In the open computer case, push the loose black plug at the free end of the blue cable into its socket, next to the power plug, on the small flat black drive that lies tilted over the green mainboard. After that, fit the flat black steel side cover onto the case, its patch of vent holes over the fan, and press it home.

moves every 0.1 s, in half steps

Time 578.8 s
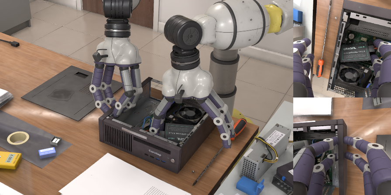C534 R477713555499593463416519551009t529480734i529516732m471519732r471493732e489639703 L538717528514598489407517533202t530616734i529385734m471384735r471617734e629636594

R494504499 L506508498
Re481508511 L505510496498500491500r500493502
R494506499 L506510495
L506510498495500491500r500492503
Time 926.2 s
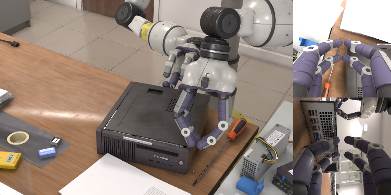C534 R528706590468489406504401511013t529481734i529520734m471520734r471480735e484721763 L540702501487591462405500532004t529518732i529488733m471485732r471512732e655640588

Lt500482493i500524489m500523489r500479490
Lt500472487i500538479m500537480r500464480
Lt500476488i500533480r500467481
Lt500483492i500525486m500525487r500475487
Lt500489495i500518491m500517492r500483492
Lt500495497i500509495m500509496r500491496
Lt500501500i500501500m500501500r500499500
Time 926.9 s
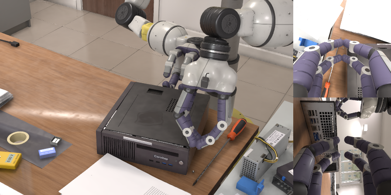C534 R528706590468489406504401511013t529481734i529520734m471520734r471480735e484721763 L540702501487591462405500532000t529512731i529492732m471489731r471509731e655640588

Lt500505501i500495502m500495502r500505502
Lm500496502
Lt500503501
Lt500489496i500516493m500517493r500485494
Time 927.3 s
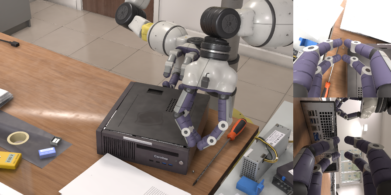C534 R528706590468489406504401511013t529481734i529520734m471520734r471480735e484721763 L540702501487591462405500532004t529517732i529488733m471485733r471512732e655640588

Lt500476489i500533482m500533483r500469484
Lt500473487i500536478m500537479r500464479
Lt500481491i500527485m500528485r500473485
Lt500488494i500519490m500520490r500481490
Lt500494497i500511495m500512495r500489495
Lt500500499i500503498m500504498r500497498
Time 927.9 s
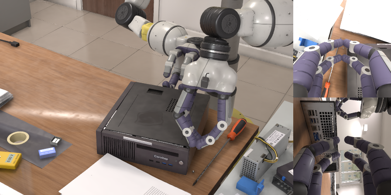C534 R528706590468489406504401511013t529481734i529520734m471520734r471480735e484721763 L540702501487591462405500532000t529513731i529493732m471489731r471509731e655640588

Lt500505501i500494502m500495501r500505502
Lm500496501
Lt500503501i500496502m500497501
Lt500489496i500516493m500516493r500485493
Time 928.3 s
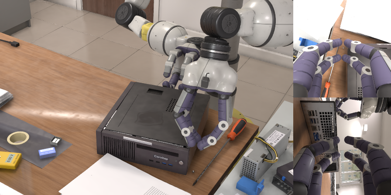C534 R528706590468489406504401511013t529481734i529520734m471520734r471480735e484721763 L540702501487591462405500532003t529517732i529488733m471486732r471511732e655640588

Lt500476490i500533483m500533484r500469484
Lt500474487i500537478m500537479r500464479
Lt500481491i500527485m500528485r500473485
Lt500488494i500520490m500520490r500481490
Lt500494497i500511495m500512495r500489495
Lt500500499i500503499m500503499r500497499
Lt500505502i500494502m500495502r500505502
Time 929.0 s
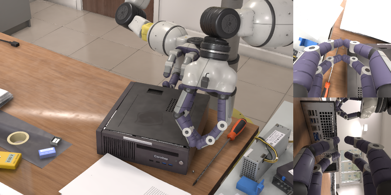C534 R528706590468489406504401511013t529481734i529520734m471520734r471480735e484721763 L540702501487591462405500532000t529513731i529492732m471489731r471510731e655640588

Li500495502
Lt500502501i500498501m500499501r500502501
L497500500t500488495i500517492m500518492r500484493
L496502501t500476488i500534481m500534482r500468483
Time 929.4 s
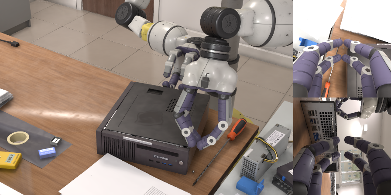C534 R528706590468489406504401511013t529481734i529520734m471520734r471480735e484721763 L540702501487591462405500532000t529514731i529492732m471488732r471510731e654640588

L494502502t500475487i500535479m500536479r500465479
Lt500482491i500526485m500527485r500473485
L498500501t500488495i500518491m500519491r500482491
Lt500494497i500510495m500511495r500490495
Lt500500499i500502500m500503499r500499500
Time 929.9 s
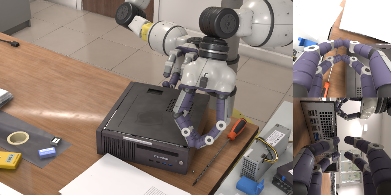C534 R528706590468489406504401511013t529481734i529520734m471520734r471480735e484721763 L539702502487591462405500532000t529513731i529493731m471488731r471509731e654640588

Lt500505502i500494503m500496502r500506503
hold
Lt500501500i500499500m500501499r500501500
Lt500486494i500519491m500518491r500485492
